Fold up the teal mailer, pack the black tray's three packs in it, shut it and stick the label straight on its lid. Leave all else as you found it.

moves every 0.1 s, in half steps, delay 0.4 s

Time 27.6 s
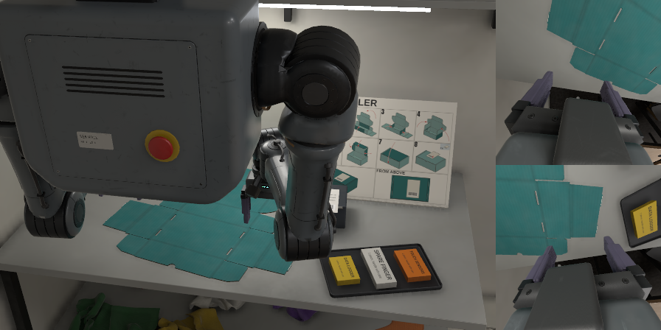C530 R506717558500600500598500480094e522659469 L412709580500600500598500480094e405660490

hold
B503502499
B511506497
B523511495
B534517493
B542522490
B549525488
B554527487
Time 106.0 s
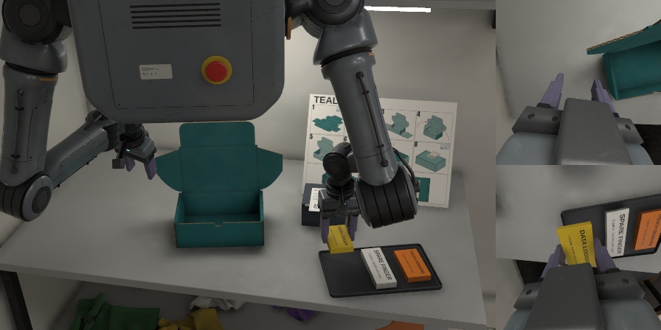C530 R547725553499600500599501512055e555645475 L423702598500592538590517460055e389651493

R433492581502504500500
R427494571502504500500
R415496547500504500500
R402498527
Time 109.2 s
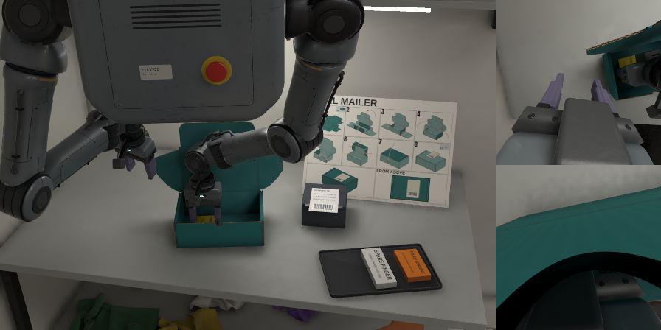C530 R464745593500600500600500502055e521648540 L423702598500592538590517460055e389651494

hold
R500492500
R500456500
R500416498
R506400498
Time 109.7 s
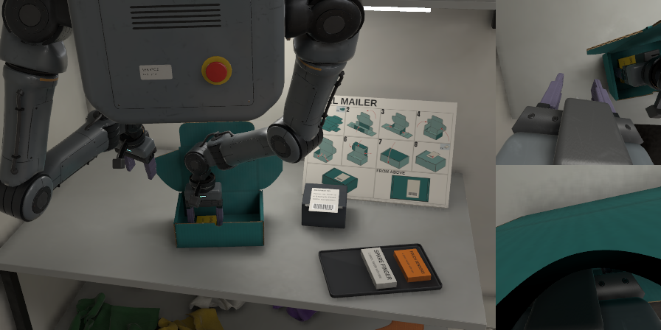C530 R463745593500600500600500502066e521648540 L423702598500592538590517460055e389651494

R518406496
R554440491
R586476481
R604496475e543512445
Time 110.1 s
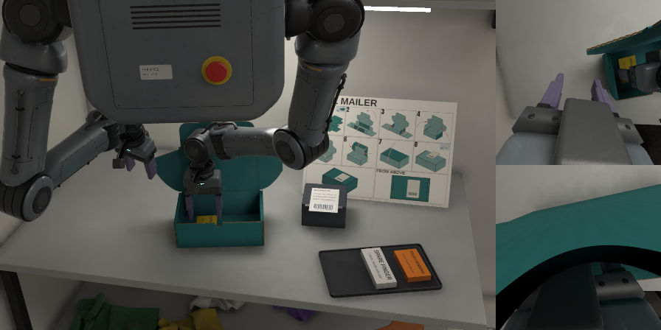C530 R463733593499600500600501502066e524650536 L423702598500592538590517460055e389651493

R604500477
R604500479
R602502477
R602504477
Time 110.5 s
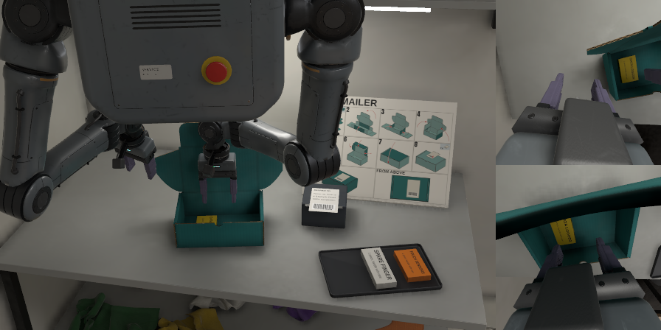C530 R477722590499600500600501502066e529653524 L423702598500592538590517460055e389651493

R600502477
R600504473500498500500
R600506467
R598508465500498498500
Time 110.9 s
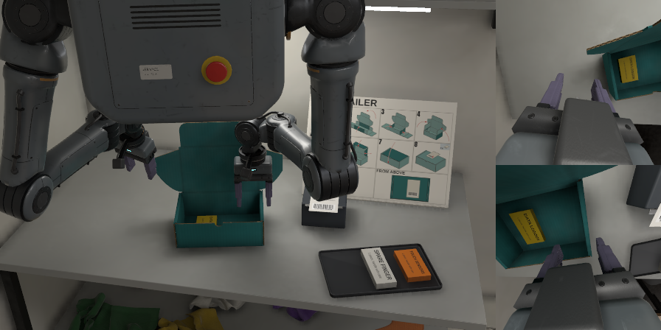C530 R500722585499600500600501502066e537655511 L423702598500592538590517460055e389651493

R595510463500496498500e524492466
R595510461e526492470
R597510461500496500500e528490470
R597510461e532488472
